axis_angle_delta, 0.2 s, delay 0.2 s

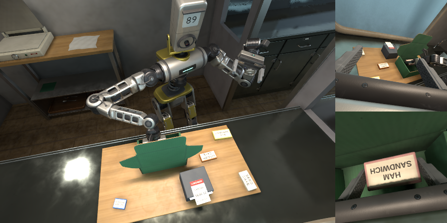R 412 -379 969, 54 -19 -82, -34 -94 0, 98. L 391 124 1261, 60 -77 -20, -75 -63 21, 110. Base. Camera 715 -468 1731, -56 29 -78, 51 86 -4

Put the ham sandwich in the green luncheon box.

right position: -0.1 0.0 -2.6; rotation: 0.03 -0.95 0.31 0.1; gripper: 11.0
left position: 0.0 0.0 0.0
base: 0.0 0.0 0.0
